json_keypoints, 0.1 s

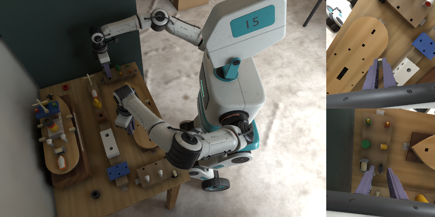R 620 -248 84, 0 0 -100, -35 94 0, 35. L 471 134 120, 2 1 -100, 38 92 2, 11. Base. Camera 346 599 1011, -2 -54 -84, -100 4 0
{"right": {"points": [620.1, -247.5, 204.1, 630.1, -273.9, 84.2, 610.7, -221.9, 84.0]}, "left": {"points": [468.2, 132.6, 239.7, 476.4, 148.5, 120.0, 464.7, 119.9, 119.4]}, "base": [0.0, 0.0, 0.000]}

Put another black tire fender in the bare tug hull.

{"right": {"points": [620.3, -247.8, 204.2, 630.3, -274.1, 84.3, 610.9, -222.1, 84.1]}, "left": {"points": [478.1, 99.9, 239.6, 483.6, 110.6, 119.8, 478.9, 91.1, 119.6]}, "base": [-0.1, 0.0, 0.000]}
